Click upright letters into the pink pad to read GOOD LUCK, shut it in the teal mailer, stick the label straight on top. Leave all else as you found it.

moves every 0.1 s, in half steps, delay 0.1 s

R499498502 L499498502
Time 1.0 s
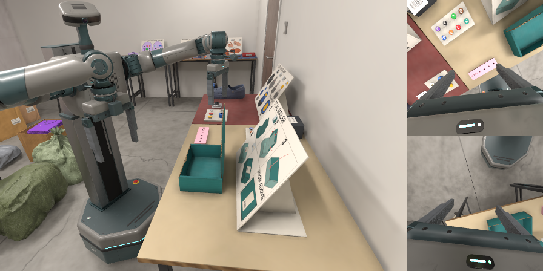C528 R430593406500600500552500586128e352538374 L516588509500600500448500415128e501532592

B501503504
B505512516
B510524532
B514535547
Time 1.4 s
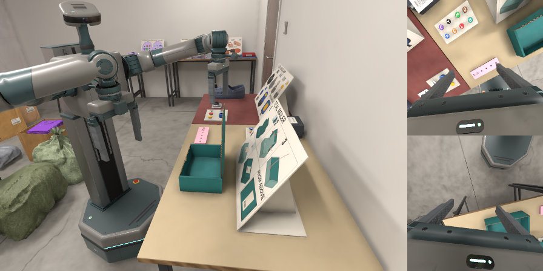C528 R439593412501600501548499588128e364538377 L520587518500600501452501412128e503532602

B517544559
B519550567
B520554572
B519554572
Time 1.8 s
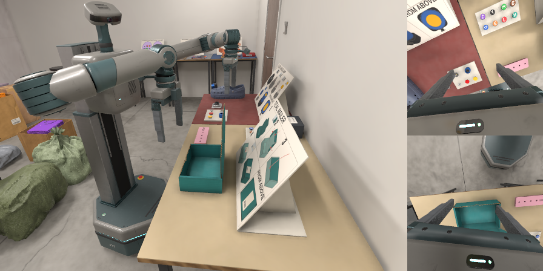C528 R479593445500600500531500595128e410538396 L539588565500600500469500405128e505533643

B518551568
B516544561
B514536550
B510525535
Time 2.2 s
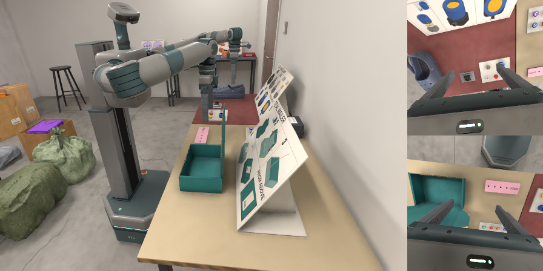C528 R509592483499600500513501599128e450538422 L547588612500600499487499401128e499532682

B506513519
hold
hold
hold
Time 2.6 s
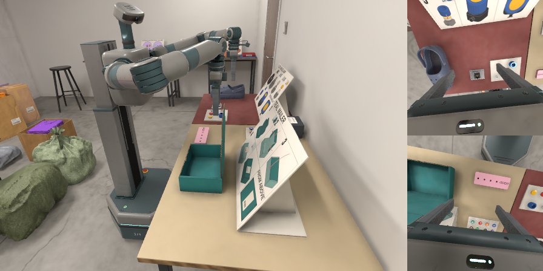C528 R513593489500600500510500600128e457538427 L547588619500600500490500401128e498532688

hold
L500502507
hold
hold
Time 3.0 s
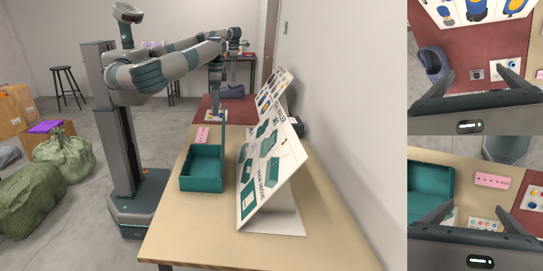C528 R513593490500600500510500600128e457538427 L547588620500600500490500401128e498532688

hold
R514508504500510500493
R535522512500522500460
R568552523500542500461
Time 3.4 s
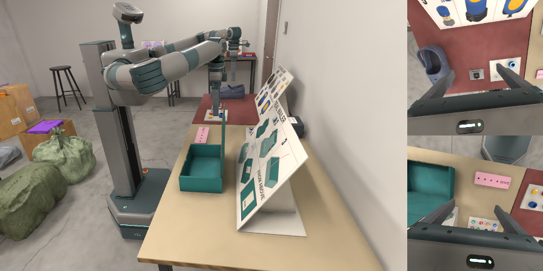C528 R515594490500600500514500599091e458539428 L547588620500600500490500401128e498532688

R598578532500562500460
R617600535500576500460
R627610534499584497482
R633612533499586497500e589546584
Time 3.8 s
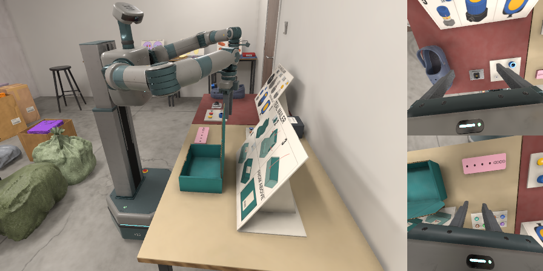C528 R532607495499600500548500588034e470544437 L547588620500600500490500401128e498532688

R636610531499586497500
R631598527499580497500
R618584522498572496500
R585566515498552496500
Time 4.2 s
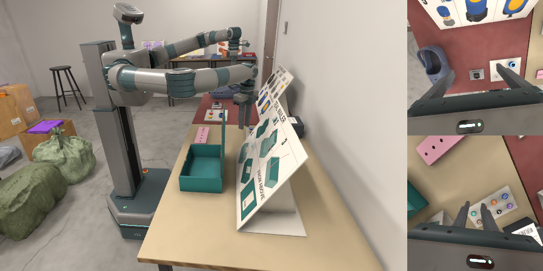C528 R552623500498600501581501559034e483551451 L547588620500600500490500401128e498533688

R550548507498532496500
R521532504500516496500
R507520500
hold
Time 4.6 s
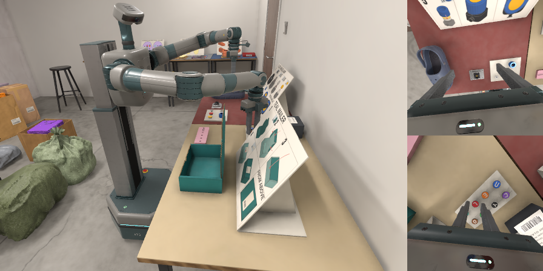C528 R558630501500600500588500547034e486555455 L547588620500600500490500401128e498533688

R500504500
hold
R497500501
hold
hold
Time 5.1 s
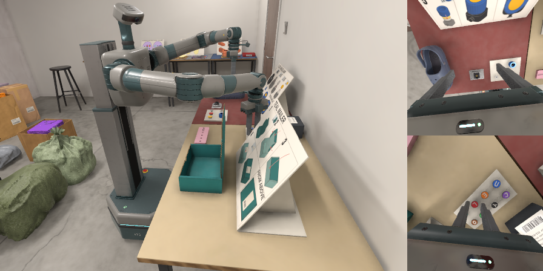C528 R559631501500600500588500547034e486555455 L547588620500600500490500401128e498533688

hold
hold
R497496501
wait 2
R496506500500500500496
R496514500500500500495
R496520500
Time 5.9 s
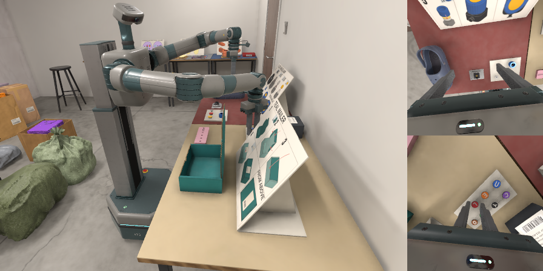C528 R559631501500600500588500547029e486555455 L547588620500600500490500401128e498533688

R497520501
R497514501
hold
hold
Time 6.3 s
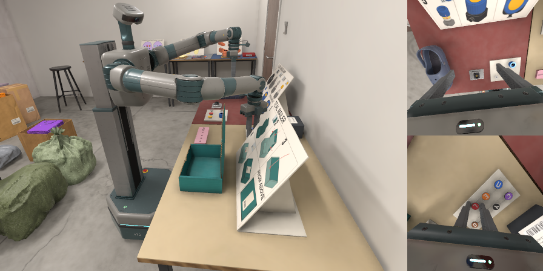C528 R558634501500600500588500547029e486557455 L547588620500600500490500401128e498533688

hold
R498498499500500500496
hold
R498498499500500500497
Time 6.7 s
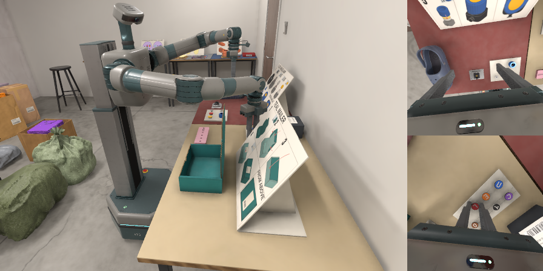C528 R558635501500600500588500547025e486557455 L547588620500600500490500401128e498533688

hold
R497498501500500500496
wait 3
R498498499500500500510
R498498499500500500508
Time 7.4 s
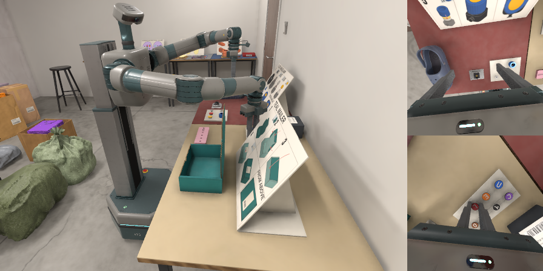C528 R558635501500600500588500547027e486557455 L547588620500600500490500401128e498533688

hold
hold
R497492501498500499504
R497480501
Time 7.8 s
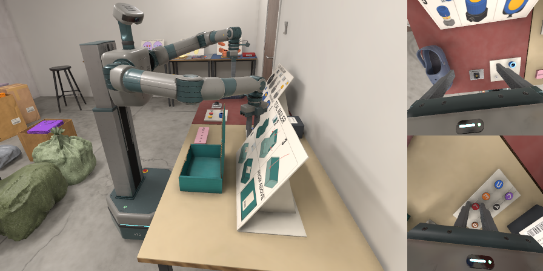C528 R558635501500600500588500547033e486557455 L547588620500600500490500401128e498533688

R497474501
R497476501
hold
R498492499
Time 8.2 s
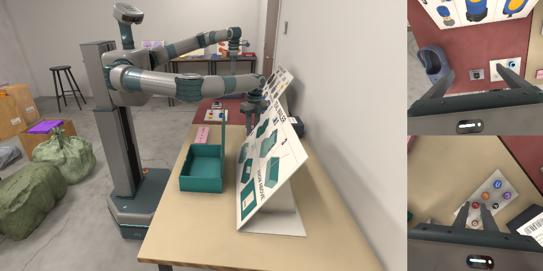C528 R558632501500600500588500547034e486556455 L547588620500600500490500401128e498533688

hold
hold
hold
R500506500500500500496
R501514498500500500495
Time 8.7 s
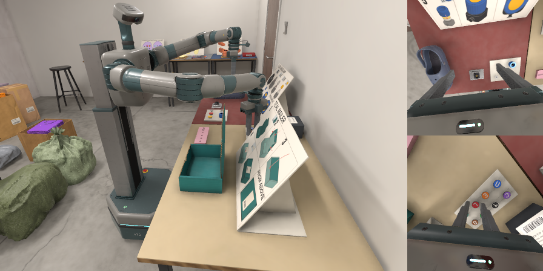C528 R558631501500600500588500547032e486556455 L547588620500600500490500401128e498533688

R501520498
R501518498
R498512499
R498506499
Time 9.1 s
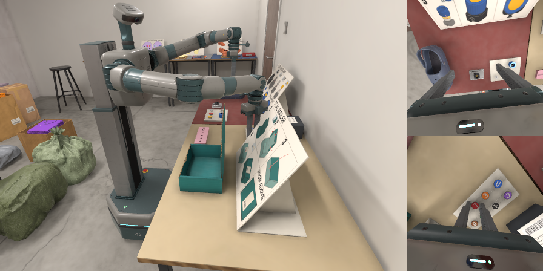C528 R559634500500600500588500547029e486557456 L547588620500600500490500401128e498533688

hold
hold
R498498499500500500497
hold
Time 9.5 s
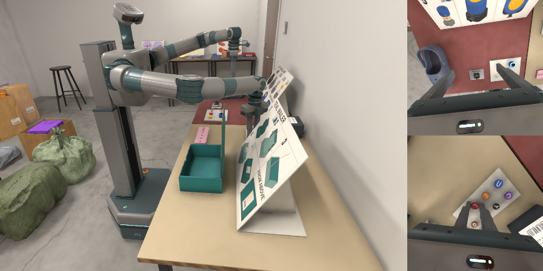C528 R559635500500600500588500547028e486557456 L547588620500600500490500401128e498533688

R497498501500500500496
hold
R497498501501500498496
hold
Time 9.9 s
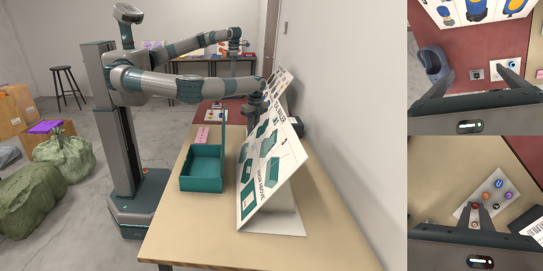C528 R559635500500600500588500547023e486557456 L547588620500600500490500401128e498533688

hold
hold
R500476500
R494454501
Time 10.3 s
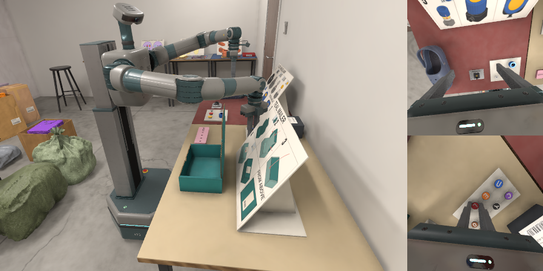C528 R559635500500600500588500547022e486558455 L547588620500600500490500401128e498533688

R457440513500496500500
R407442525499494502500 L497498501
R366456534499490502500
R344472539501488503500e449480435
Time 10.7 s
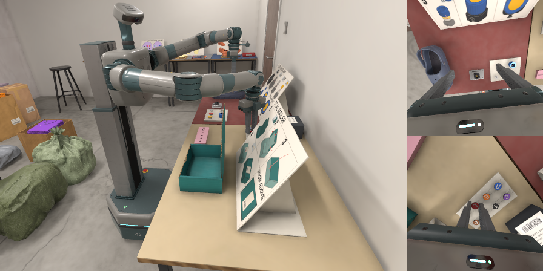C528 R552627502501600499587499549023e482553449 L547588620500600500490500401128e498533688

R333484542501488503500e451488442
R329492544501488503500e454490448
R326496545501488503500e459494456
R329496544501488503500
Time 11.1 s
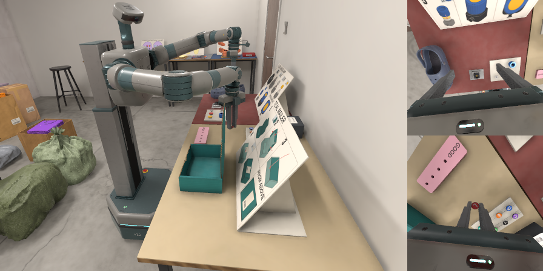C528 R527624509502600499584499554022e474550440 L547588620500600500490500401128e498533688

R343496541502488504500
R360496536501490503500
R393494528501492503500
R425492519501494503500
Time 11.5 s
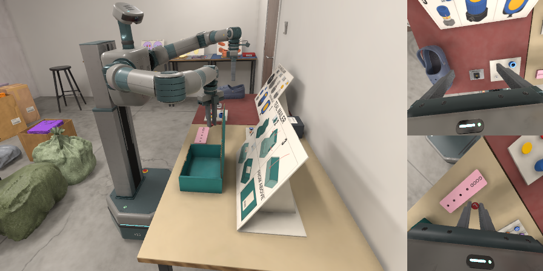C528 R503624515502600500581499559022e470550436 L547588620500600500490500401128e498533688

R456496510
R478500505
R489504503
hold
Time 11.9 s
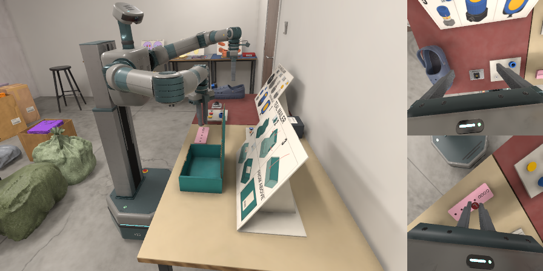C528 R496623517500600500580500561022e470550436 L547588620500600500490500401128e498533688

hold
hold
hold
R497516501
R498532499
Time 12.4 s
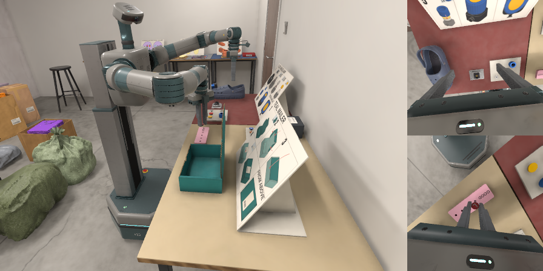C528 R496624517500600500580500561022e470551436 L547588620500600500490500401128e498533688

R498548499
R498552499500498500500e505530503
R497544501e505522503
R499532502
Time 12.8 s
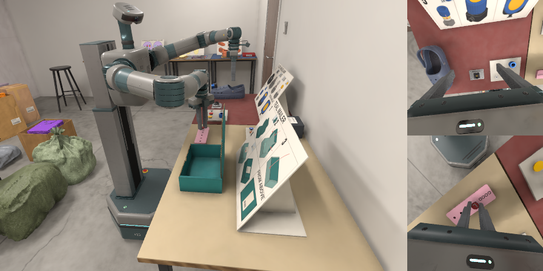C528 R496630517500600500579500561022e470554436 L547588620500600500490500401128e498533688

R499520502
R500512500
hold
R497502501
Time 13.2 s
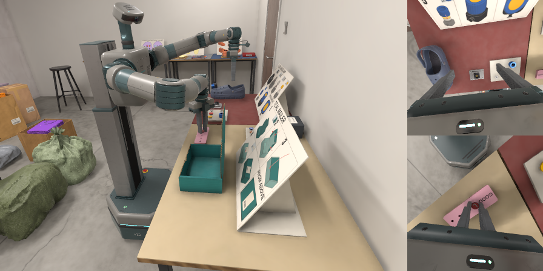C528 R496634517500600500579500561022e470556437 L547588620500600500490500401128e498533688

hold
hold
hold
R497498501500500500510
R498498499500500500507
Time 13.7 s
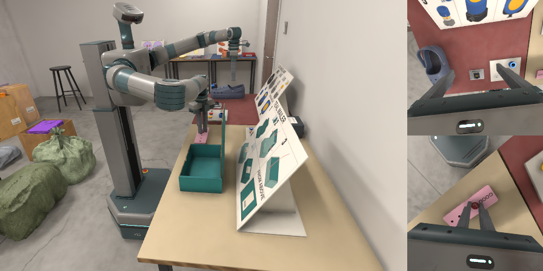C528 R496635517500600500579500561027e471556437 L547588620500600500490500401128e498533688

hold
hold
R497496501
R497488501
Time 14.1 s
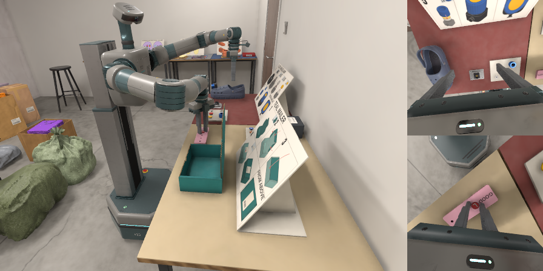C528 R496635517500600500579500561029e470556436 L547588620500600500490500401128e498533688

R497484501
R496482502
hold
R496492502
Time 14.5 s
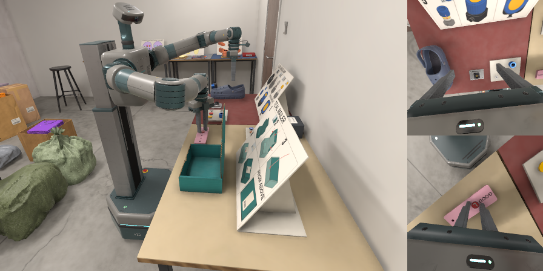C528 R496632517500600500579500561029e470555436 L547588620500600500490500401128e498533688

hold
hold
hold
R497498501500500500471
hold
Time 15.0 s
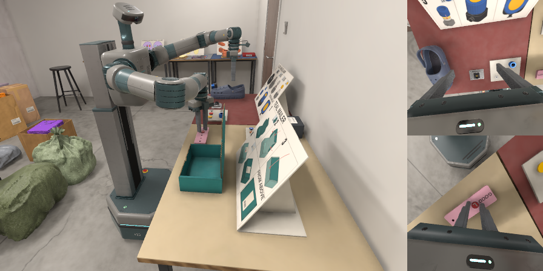C528 R495632517500600500579500561024e470555437 L547588620500600500490500401128e498533688

hold
hold
R498502499
R498512499
R498520499
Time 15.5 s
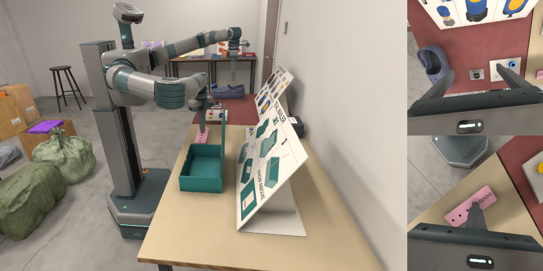C528 R495632517500600500579500561000e470555437 L547588620500600500490500401128e498533688

R497526501
R499522502
hold
hold
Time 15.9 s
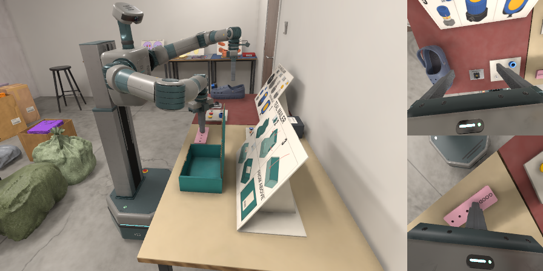C528 R495634517500600500579500561000e471557437 L547588620500600500490500401128e498533688

hold
R496500500
R497478501500498500510
R523448500494480494508
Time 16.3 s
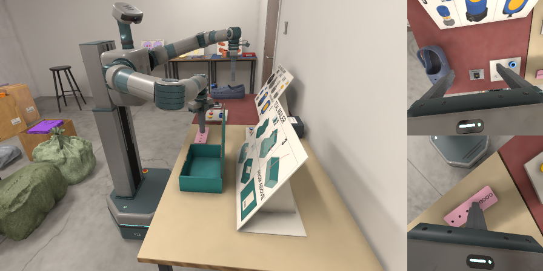C528 R495634517500600500579500561000e471556437 L547588620500600500490500401128e498533688

R556420502487460487507e525442525
R599426503482440479500e537442542
R632450507480428476517e541458544
R655478509480422471500e540478546
